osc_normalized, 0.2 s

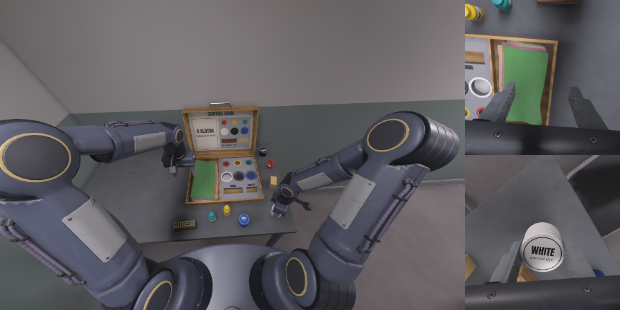R 321 -226 79, 0 0 -100, -87 49 0, 51. L 436 180 233, 1 1 -100, 0 100 1, 69. Base. Head -3 49. Camera 51 -4 781, 66 -3 -75, -5 -100 0

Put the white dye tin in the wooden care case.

[0.103, 0.112, 0.076, 0.000, 0.000, 0.000, 0.19, 0.000, 0.000, 0.000, 0.000, 0.000, 0.000, -0.25, 0.000, 0.000, 0.000, 0.000, 0.000]
